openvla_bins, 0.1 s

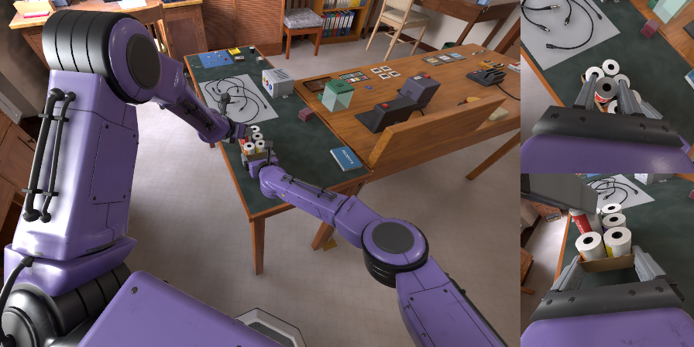R -14 -69 802, -26 -46 85, 96 -22 17, 87. L -58 -155 780, 37 -12 92, 90 27 -33, 39. Camera 605, 0 -63 -78

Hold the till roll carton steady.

128 128 128 128 128 128 231 128 128 128 128 128 128 73
